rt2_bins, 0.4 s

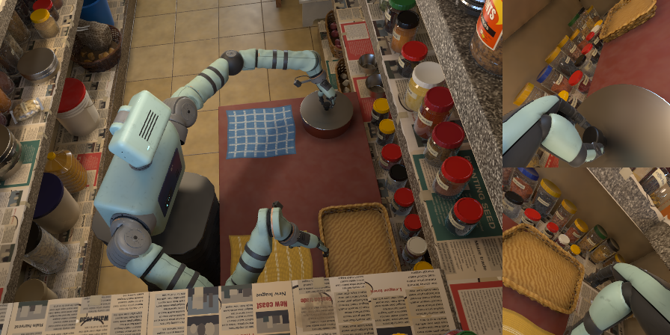R 551 -110 1041, 0 0 -100, 100 0 0, 81, tips 13 -10 103, 18 89 104, 3 90 105. L 526 549 897, -1 0 -100, -90 43 1, 13, tips 13 -21 104, 12 -55 105, 5 -38 53. Base. Camera 616 -570 2270, -20 49 -85, 97 21 -11

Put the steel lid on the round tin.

0 128 128 128 128 128 128 0 128 128 128 128 128 128 128 128 128 128 127 121 128 128 128 255 127 128 129 128 128 128 128 128 128 128 128 128
